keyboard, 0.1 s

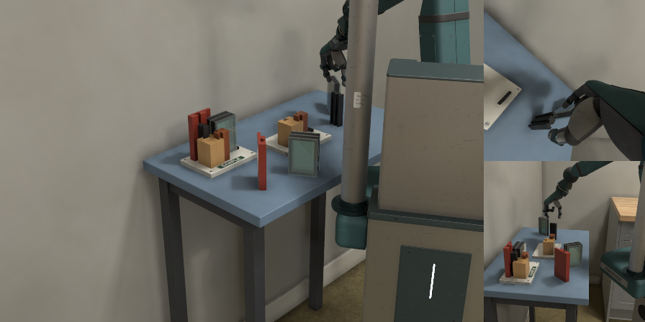R 243 645 1799, 18 98 1, -54 9 84, 32, tips 15 14 124, 15 80 125, 6 44 74. Base. Camera 781, -1 44 90, 100 2 0

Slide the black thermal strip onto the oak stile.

> f1 w1
